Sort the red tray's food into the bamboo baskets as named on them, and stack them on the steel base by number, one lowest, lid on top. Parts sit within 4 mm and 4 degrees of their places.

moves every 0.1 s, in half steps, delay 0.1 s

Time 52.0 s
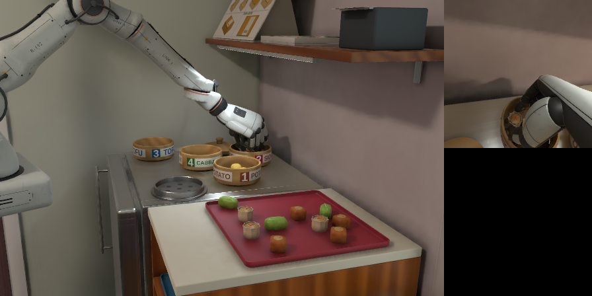C515 R527599620518590540596494472022t521536677i522596678m509563594r486559584l470557577e413487550

Rm500499507l500500502
Rm499499507r500499503l500500502
Rm499500503r500500503l500500502
Rm500500503r500500503l501500502
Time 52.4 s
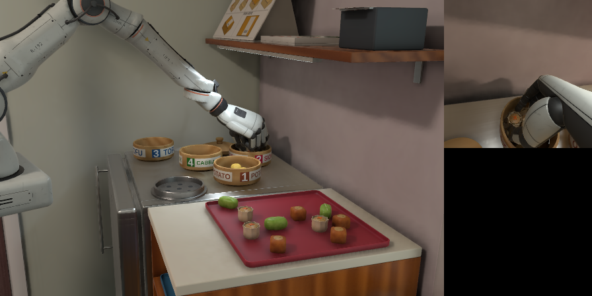C515 R527599619518590540596494472021t521536677i522596678m509561601r486558587l469557579e413487550

R499484498i499500500m500500503r500500503l501500502
R499466498t500499500i499501500r500500503l500500502
R497452493t500497500i499504500m500501502r500500503l500500502
R495452483i500503500r500500503l500500502
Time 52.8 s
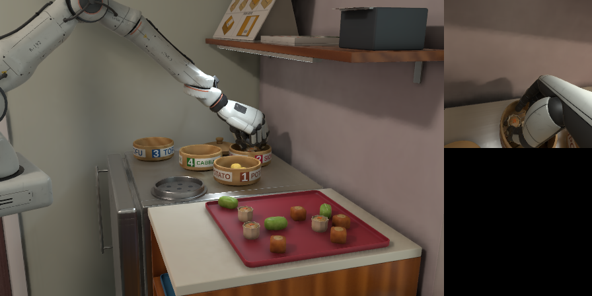C515 R527595619518590540596493472022t521536677i521597678m509561604r486558591l469557582e412486549

R495460459496500500500r500499502
R493474432492498501500r500499502l501499501
R491484411487496501500l501499501
R492492402481494501500
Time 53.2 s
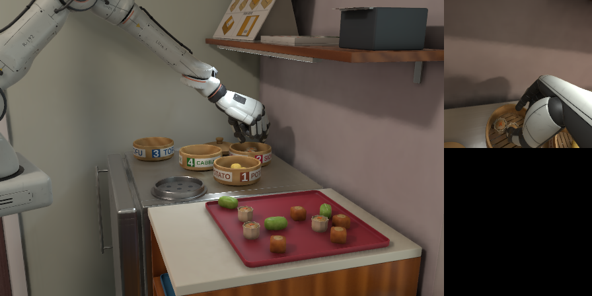C515 R526588608518591537596492473026t521533677i522600678m509562605r486557594l469556583e408479544

R490496399475492503500l500499501
R489498397476492505500
R487498396475492503500
R488498397475494503500
